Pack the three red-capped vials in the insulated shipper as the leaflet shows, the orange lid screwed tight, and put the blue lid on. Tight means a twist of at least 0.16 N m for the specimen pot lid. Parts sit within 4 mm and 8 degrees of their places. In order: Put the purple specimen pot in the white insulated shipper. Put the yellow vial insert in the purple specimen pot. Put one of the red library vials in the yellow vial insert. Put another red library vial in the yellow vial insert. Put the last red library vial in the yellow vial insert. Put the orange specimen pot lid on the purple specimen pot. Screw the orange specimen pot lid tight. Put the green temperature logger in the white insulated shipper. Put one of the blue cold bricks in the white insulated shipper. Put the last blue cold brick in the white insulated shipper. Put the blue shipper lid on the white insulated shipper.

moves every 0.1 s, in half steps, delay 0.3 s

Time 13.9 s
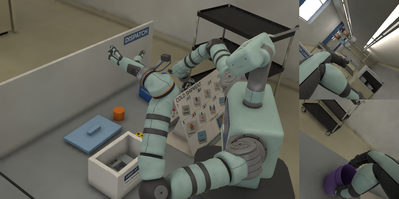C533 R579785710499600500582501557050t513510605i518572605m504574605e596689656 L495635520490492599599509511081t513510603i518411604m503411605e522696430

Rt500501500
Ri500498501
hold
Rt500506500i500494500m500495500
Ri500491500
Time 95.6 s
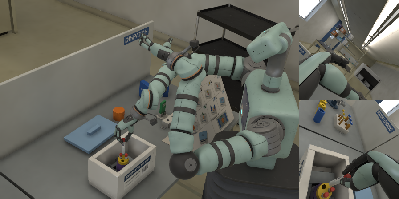C533 R496746544501600500404501473006t513531604i518549605m503549605e553689615 L519635550491492599599509510081t513510603i518411604m503411605e544696460

R502524502
R504514501
R504512501e499504494
R502516502
R502528502
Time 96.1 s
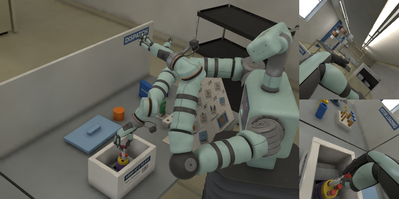C533 R496755545501600500404501473005t513531604i518549605m503549605e553695615 L519635550491492599599509510081t513510603i518411604m503411605e544696460

R502536502t500504499
R502540502
R503538504t500505499m501495498
R505530503
R504518501t498503499m500496498
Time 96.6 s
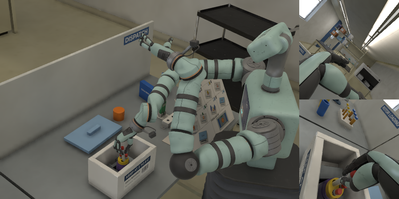C533 R496762544501600500404501473004t513532603i518547605m503550605e554698614 L519635549491492599599509510081t513510603i518411604m503411605e545696460

R504506501
Ri500498499
hold
hold
Rt499502499m500498499
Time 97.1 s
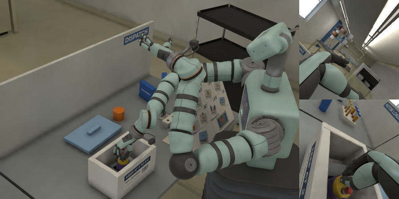C533 R496769544501600500404501473001t514533603i518545604m503550605e554703613 L519635549491492599599509510081t513510603i518411604m503411605e544696460

Rt500501500i500501500m500500501
Rt500499500i500502500m500501500
Rt500498500i500503501m500502500
Rt500497500i500503500m500502499
Rt500496500i500503500m500503499
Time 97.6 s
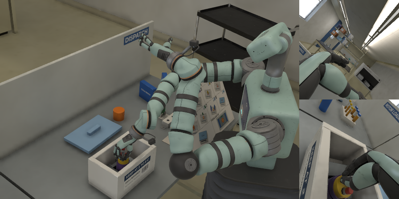C533 R496769544501600500404501473002t514533603i518544604m503551605e554703613 L519635550491492599599509510081t513510603i518411604m503411605e544696460

R502496502i500503500m500503500
hold
Ri500502500m500500501
Rt499497501i500503501
Ri500504501
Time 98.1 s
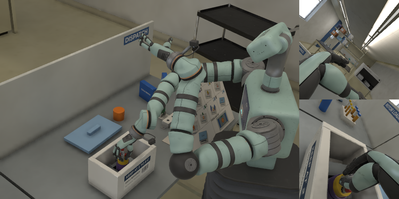C533 R496769544501600500404501473010t514529603i518549604m503554605e554703613 L519635550491492599599509510081t513510603i518411604m503411605e544696460

Rt499497501m501500500
hold
Rt499498500i500501500
Ri500501500
R502490502
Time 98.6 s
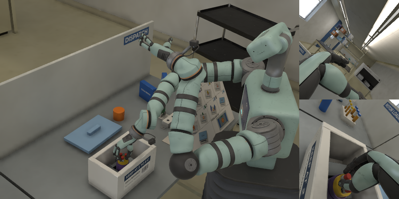C533 R496769544501600500404501473015t514526604i518553605m503554605e554703613 L519635550491492599599509510081t513510603i518411604m503411605e544696460

R502478502
R502466502
R502458502
R504452501
R502450502
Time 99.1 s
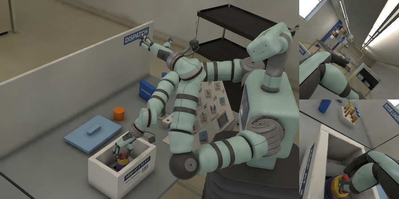C533 R496766544501600500404501473017t513524604i518554605m504554605e554702613 L519635550491492599599509510081t513510603i518411604m503411605e544696460

R502458502
R502468502
R503478504
hold
hold
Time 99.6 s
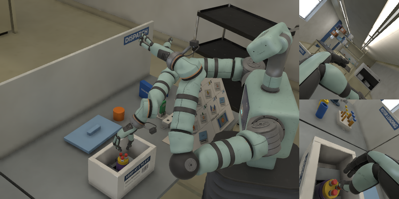C533 R496755544501600500404501473017t513524604i518554605m504554605e553695615 L519635550491492599599509510081t513510603i518411604m503411605e544696460

hold
B502504500
B509514501
B517527502
B522536503
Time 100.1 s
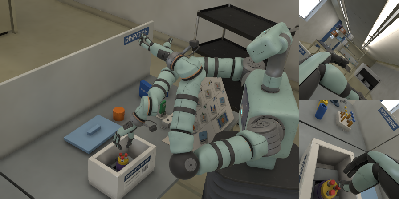C533 R496753545501600500404501473017t513524604i518554605m504554605e553694615 L519635550491492599599509510081t513510603i518411604m503411605e544696460

B523537504
B520530503
B512518501
R517488517
hold
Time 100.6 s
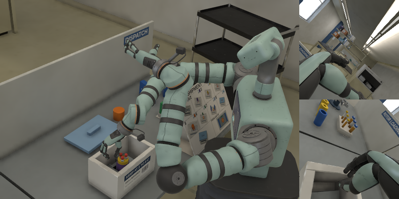C533 R482754527501600501404502472017t513524604i518554605m504554605e542694601 L505636532490491599599509511081t513510603i518411604m503411605e535697446

hold
hold
hold
hold
hold
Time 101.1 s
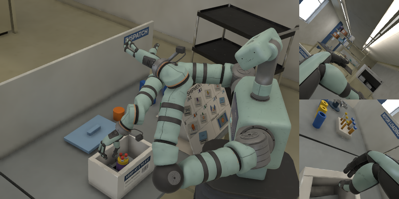C533 R483752528500600500404500472017t513524604i518554605m504554605e538693598 L507634534490493599599510511081t513510603i518411604m503411605e530695443

hold
hold
hold
R505490517t500494500i500506500m500506500 L504498501
R502488536500502500500t500489500i500512500m500512500
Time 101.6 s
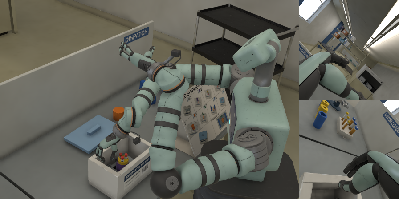C533 R481754525501600501404501472017t513524604i518554605m504554605e538694597 L504636530490492599599509511081t513510603i518411604m503411605e531696442

R503492564500504500500t500484500i500516500m500516500
R505498588500504500500t500482500i500518500m500518500
R508504604500504500500t500481500i500518500m500518500
R509506610500504500500t500484500i500515500m500515500
R511508608500506500500
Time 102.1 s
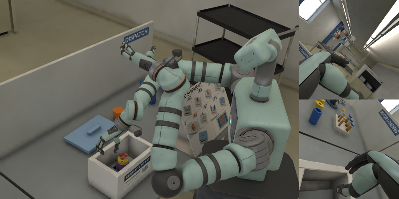C533 R481752536500600500403500474042t513512605i518567605m504567606e539692605 L504636530490492599599509511081t513510603i518411604m503411605e531696442

R508510606e535498571
R506512605500504498500
R506514605500506498500
R508514604500506500500
R508512604502506500500 L502496502
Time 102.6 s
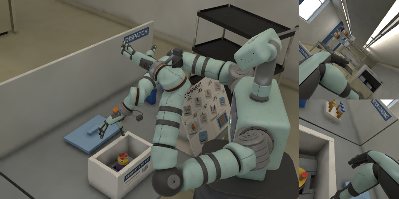C533 R482755567500600500403500478079t513494604i518585605m504585606e547692628 L505635531490492599599509511081t513510603i518411604m503411605e531696442

R508512606502504500500
R508514604500504500500
R507516600500506500500e536496534
R507516598e531498527
R504514595500504500500
